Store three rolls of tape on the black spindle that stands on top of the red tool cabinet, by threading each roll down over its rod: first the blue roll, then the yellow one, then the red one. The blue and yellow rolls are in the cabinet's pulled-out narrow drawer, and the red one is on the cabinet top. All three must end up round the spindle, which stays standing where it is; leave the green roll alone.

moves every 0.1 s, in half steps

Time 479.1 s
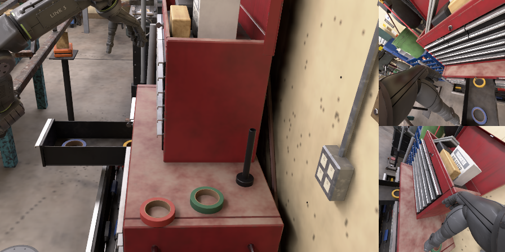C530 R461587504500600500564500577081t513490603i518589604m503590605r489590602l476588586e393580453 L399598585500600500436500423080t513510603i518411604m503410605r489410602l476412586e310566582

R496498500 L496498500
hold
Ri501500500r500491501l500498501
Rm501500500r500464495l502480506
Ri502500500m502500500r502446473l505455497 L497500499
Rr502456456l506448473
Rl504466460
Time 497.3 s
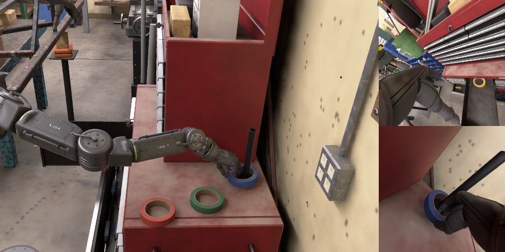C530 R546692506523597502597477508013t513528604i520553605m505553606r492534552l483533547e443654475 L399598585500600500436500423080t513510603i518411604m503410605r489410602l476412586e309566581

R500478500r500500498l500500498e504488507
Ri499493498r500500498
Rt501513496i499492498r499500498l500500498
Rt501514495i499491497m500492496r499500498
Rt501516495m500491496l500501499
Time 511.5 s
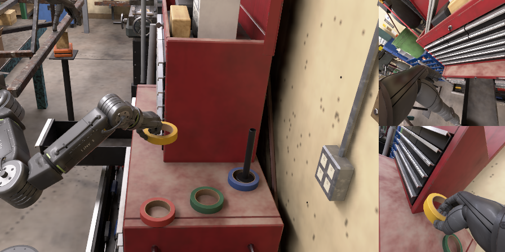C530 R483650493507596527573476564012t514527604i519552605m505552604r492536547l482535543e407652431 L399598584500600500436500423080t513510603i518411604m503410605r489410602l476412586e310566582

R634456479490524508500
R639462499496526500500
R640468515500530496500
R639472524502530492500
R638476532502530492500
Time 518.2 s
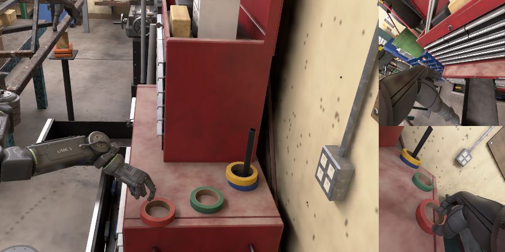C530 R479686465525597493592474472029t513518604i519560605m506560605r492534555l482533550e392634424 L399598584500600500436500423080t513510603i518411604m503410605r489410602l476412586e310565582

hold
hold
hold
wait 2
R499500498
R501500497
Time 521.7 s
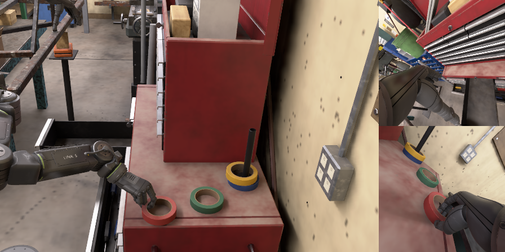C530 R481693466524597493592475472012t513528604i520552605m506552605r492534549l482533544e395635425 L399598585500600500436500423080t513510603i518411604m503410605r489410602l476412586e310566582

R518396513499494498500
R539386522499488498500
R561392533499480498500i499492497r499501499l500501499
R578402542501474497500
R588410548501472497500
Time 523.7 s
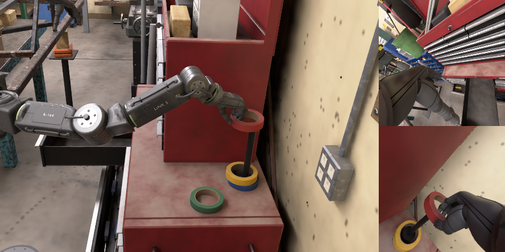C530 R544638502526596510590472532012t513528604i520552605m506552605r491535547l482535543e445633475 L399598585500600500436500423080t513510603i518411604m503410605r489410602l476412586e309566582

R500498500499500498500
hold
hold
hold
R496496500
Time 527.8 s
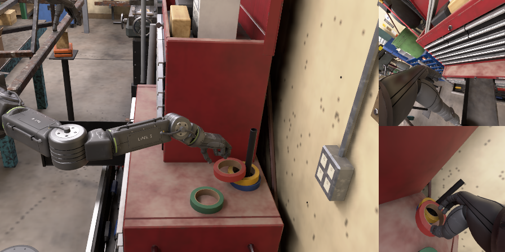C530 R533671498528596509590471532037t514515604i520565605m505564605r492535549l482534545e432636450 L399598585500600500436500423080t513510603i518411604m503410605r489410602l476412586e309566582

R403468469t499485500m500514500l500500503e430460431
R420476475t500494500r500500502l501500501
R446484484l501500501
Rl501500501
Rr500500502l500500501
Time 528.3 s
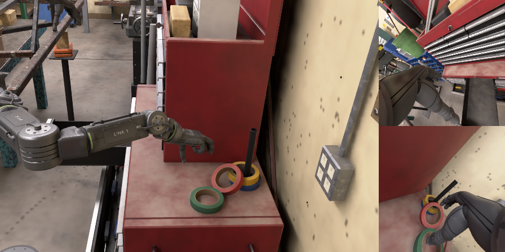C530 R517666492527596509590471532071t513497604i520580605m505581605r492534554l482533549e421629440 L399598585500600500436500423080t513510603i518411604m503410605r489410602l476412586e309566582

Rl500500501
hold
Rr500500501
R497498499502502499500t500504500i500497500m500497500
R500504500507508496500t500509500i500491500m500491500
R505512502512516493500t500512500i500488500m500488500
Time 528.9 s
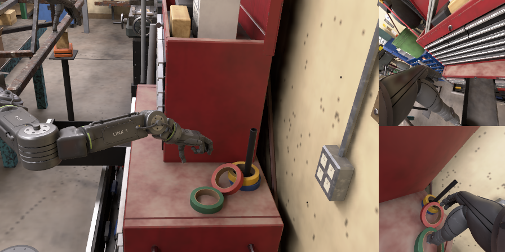C530 R516666492527596510590471532067t513499604i520579605m505579605r492534555l482533550e420629439 L399598585500600500436500423080t513510603i518411604m503410605r489410602l476412586e309566582

R511522503519524489500t500512500i500488500m500488500
R514528504525530487500t500512500i500488500m500488500
R516532505528534485500t500510500i500495500m500495500
R517532507531536485500t500503500i500495500m500495500
R517532507531536485500t500503500m500497500
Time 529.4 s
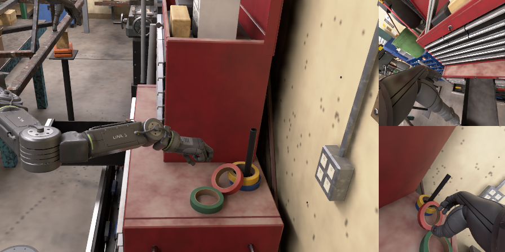C530 R520672493538591519592460506034t513517605i520563606m505563605r492534556l482533550e421632440 L399598585500600500436500423080t513510603i518411604m503410605r489410602l476412586e309566582

R516532509531536485500t500501500
R516532509530536484500t500508499i499495499m500495499r500500498l500500499
R515532510530536484500t500501500i500499500m500499500r500500499l501500500
R515532510530536484500r500500501
R513532511530536484500t500498500i500502500r500500501l500500501
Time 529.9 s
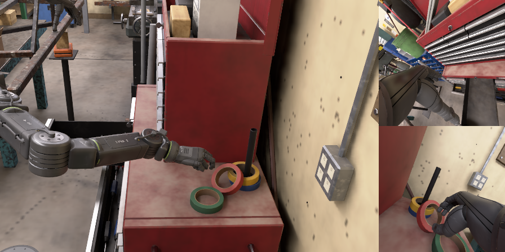C530 R525679495552581525585453475027t513520604i520559605m505559605r492534555l482533550e425637443 L399598585500600500436500423080t513510603i518411604m503410605r489410602l476412586e309566582

R513530511530534484500t500499500
R510528510526532486500
R507522508521526488500
R504516507514518492500
R500508504509510495500
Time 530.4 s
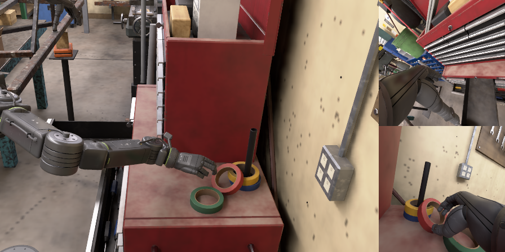C530 R528684497565571527573453450029t513519604i520560605m505560605r492534555l482533550e430639448 L399598585500600500436500423080t513510603i518411604m503410605r489410602l476412586e309566582

hold
hold
R497498499
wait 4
R498498501
hold
hold
R497498499
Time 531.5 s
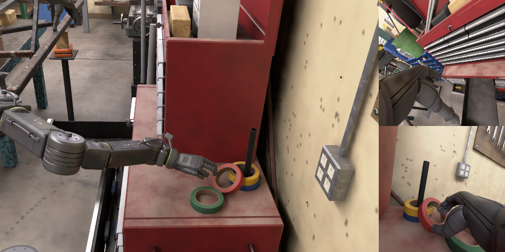C530 R528685497566570527571453448029t513519604i520560605m505560605r492534555l482533550e431640449 L399598585500600500436500423080t513510603i518411604m503410605r489410602l476412586e309566582

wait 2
R507510505
R517520511499500503500
R523528513
R521526514t500503500i500498500m500497500
R517524511i500499500m500499500
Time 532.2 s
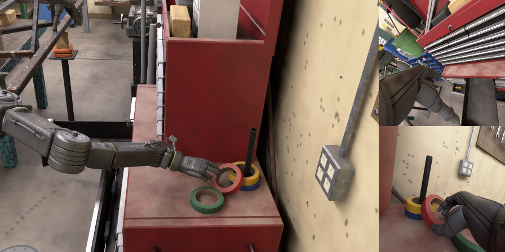C530 R532689499565571526572454448028t513519604i520560605m505559605r492534555l482533550e434641453 L399598585500600500436500423080t513510603i518411604m503410605r489410602l476412586e309566582

R513520511t500508499i500497500m500496499r500500499l500500499
R507514508t500499500i500500501m500499500r499500500l501500500
R502506504t500506499i500497500m500496499r500500499l501500499
Rt500498500i500499500m501500500r500500501l501500500
Rt500503499i500497499m500498499r501500500
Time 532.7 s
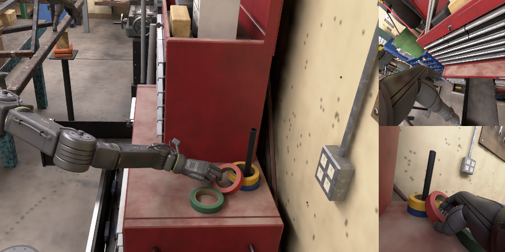C530 R534692501565571526572454448019t513525604i520557605m505555605r492534555l482533550e436642456 L399598585500600500436500423080t513510603i518411604m503410605r489410602l476412586e309566582

Rt501508498i500495499m500496499r500500498l500500499
Rt501515496i499493498m500493498l500500498
Rt501514496i499493498m500494498r500500497
Rt501513496i499492498m500494498l501500498
Rr500500498l501500498
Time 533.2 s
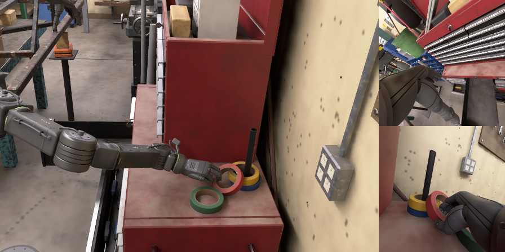C530 R534692501565571526572454448013t513528603i520554605m505553604r492534552l482533548e436642456 L399598585500600500436500423080t513510603i518411604m503410605r489410602l476412586e309566582

Rt501513496r500500498
Ri499492498m499494498r500500498l500500498
Rm499493498r500500498l500500498
hold
Rt501514495r500501498l500501498
R496484500
R493460499
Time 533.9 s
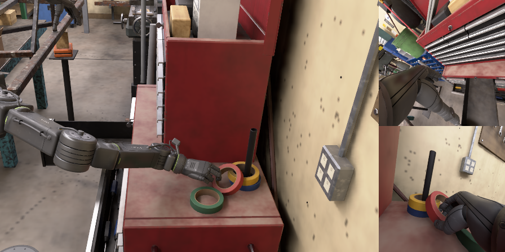C530 R534692501565571526572454448012t513528603i520554605m505552605r492534549l482534544e436642456 L399598585500600500436500423080t513510603i518411604m503410605r489410602l476412586e309566582

R489436497495496503500
R485424494489490508500r499501499l500501499
R482418492481482515500
R479416491474476519500
R476416490470474521500
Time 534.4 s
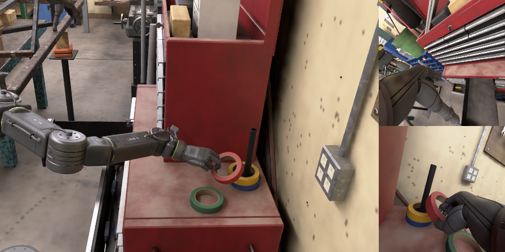C530 R531678499558578524579455458012t513528603i520554605m505552605r491535547l482535543e431639450 L399598585500600500436500423080t513510603i518411604m503410605r489410602l476412586e309566582

R476416490469472522500
R478416494469472522500
R481416494469470522500
R487408498469470522500
R496394502470472523500
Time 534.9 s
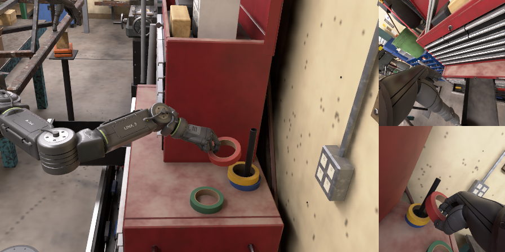C530 R527662498541590516591462484012t513528603i520554605m505552605r491535547l482535543e429637447 L399598585500600500436500423080t513510603i518411604m503410605r489410602l476412586e309566582

R510384510468472524500
R527378520469472522500
R549396530474476519500
R576424538483484511500e569474635
R586456540e561462637
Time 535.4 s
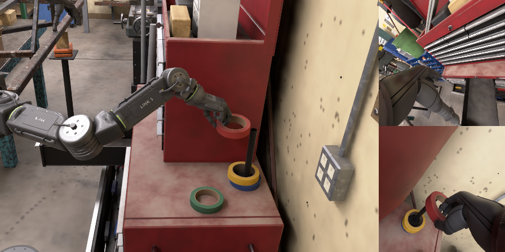C530 R532642500526597504596474505012t513528603i520554605m505552605r491535547l482535543e441635464 L399598585500600500436500423080t513510603i518411604m503410605r489410602l476412586e309566582

R580478534
R557490521496500497500
R531496511
hold
hold
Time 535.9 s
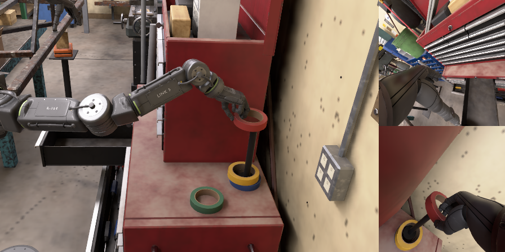C530 R545638506523597503597477508012t513528603i520554605m505552605r491535547l482535543e446629482 L399598585500600500436500423080t513510603i518411604m503410605r489410602l476412586e309566582

hold
hold
R496530500
R496564500
R495600498
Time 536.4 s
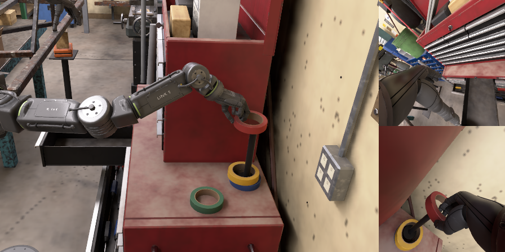C530 R546642506524597502597476508012t513528603i520554605m505552605r491535547l482535543e446631480 L399598585500600500436500423080t513510603i518411604m503410605r489410602l476412586e309566582

R495620498
R497626499
R497622499
R500608500
R502596499
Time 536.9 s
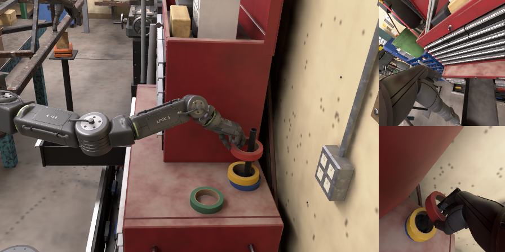C530 R546667506524597502597476508012t513528603i520554605m505552605r491535547l482535543e444640473 L399598585500600500436500423080t513510603i518411604m503410605r489410602l476412586e309566582

R504578498
R502564499
R498552501
R496544500t500510497i499494498m500494497r500501500
R493528499t500504499i500498499m500498499
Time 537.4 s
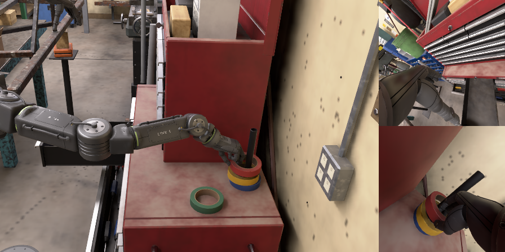C530 R547681506524597502597476508012t513528603i520554605m505552605r491535547l482535543e444645474 L399598585500600500436500423080t513510603i518411604m503410605r489410602l476412586e309566582

R493514499t500499500i500501500m500501500r500499500
Rt500499500m500501500r500499500
Rt500498500i500502500m500502500
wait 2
Rm500501500r500500501l500500501
Rt500498500m500501500r500499503l500499503
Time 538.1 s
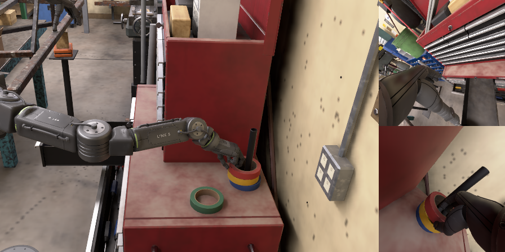C530 R547684506524597502597476508018t512526604i520556605m505555605r491535548l482535543e444645473 L399598585500600500436500423080t513510603i518411604m503410605r489410602l476412586e309566582

R495484498l501498503
R495462498t500497501m501501500r500499506l500498504
R481444499l500500503
R458438498l500500503
R429442495t500494500i500506500m500506500
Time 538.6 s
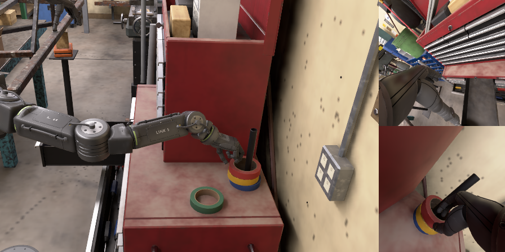C530 R545677506524597502597476508021t512522605i520556605m506556605r492533554l482533548e443643470 L399598585500600500436500423080t513510603i518411604m503410605r489410602l476412586e309566582

R404450491t500488500i500511500m500512500r500500501
R390456490t500484500i500516500m500516500l500500501
R385460490t500482500i500518500m500518500
R396466493t500485500i500514500m500514500
R415474494
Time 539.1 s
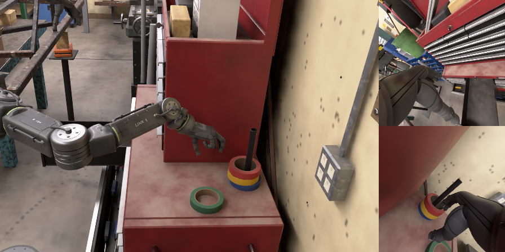C530 R525668504525597502596475508063t512502605i520578605m506577605r492533555l482533549e433637452 L399598584500600500436500423080t513510603i518411604m503410605r489410602l476412586e309566582

R441482496l501500501
hold
hold
hold
hold
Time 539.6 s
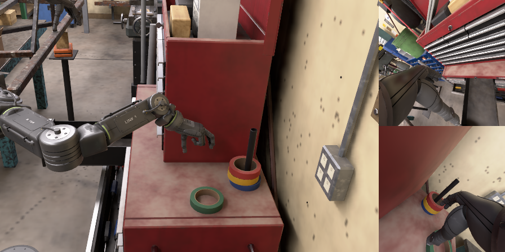C530 R518666504524597502597476508070t512497605i520580605m506581605r492533555l482533550e430636448 L399598585500600500436500423080t513510603i518411604m503410605r489410602l476412586e309566582

hold
hold
hold
hold
hold
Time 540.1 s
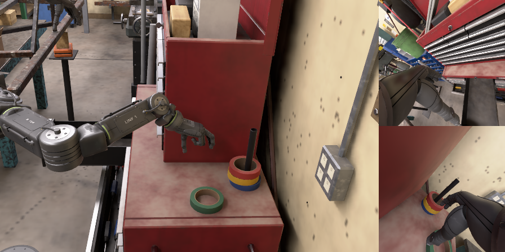C530 R518666504524597502597476508070t512497605i520580605m506581605r492533555l482533550e430636448 L399598585500600500436500423080t513510603i518411604m503410605r489410602l476412586e309566582

hold
hold
hold
hold
hold
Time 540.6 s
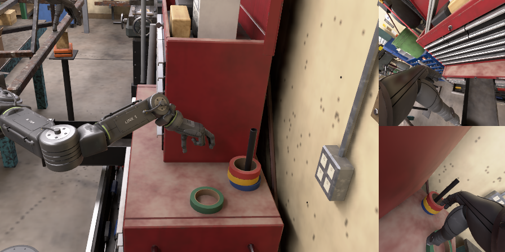C530 R518666504524597502597476508070t512497605i520580605m506581605r492533555l482533550e430636448 L399598585500600500436500423080t513510603i518411604m503410605r489410602l476412586e309566582

done
